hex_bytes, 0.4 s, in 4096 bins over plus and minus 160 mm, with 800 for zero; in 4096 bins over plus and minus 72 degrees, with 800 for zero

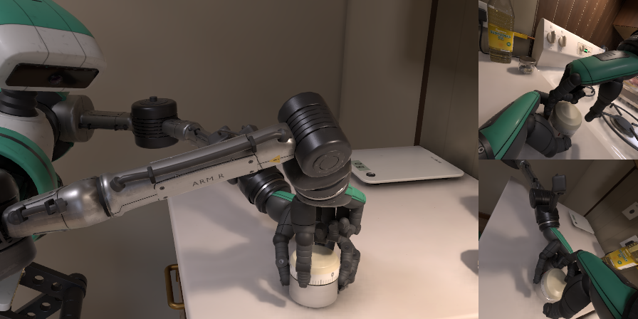R 93 335 557, 0 100 0, 36 0 93, 50, tips 15 3 124, 15 91 125, 6 44 74, -10 40 66, -22 39 59. L 97 370 567, -7 55 -83, -99 4 11, 55, tips 15 -13 125, 24 -83 125, 7 -82 125, -10 -43 56, -22 -42 51. Camera 393, 0 34 94, 100 0 0

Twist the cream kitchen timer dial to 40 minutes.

7FF80B8088008008009C87FE88A8028007B680080080080080080080080080080080080080080080080096680F8007F4800800800800800800800800800800800800
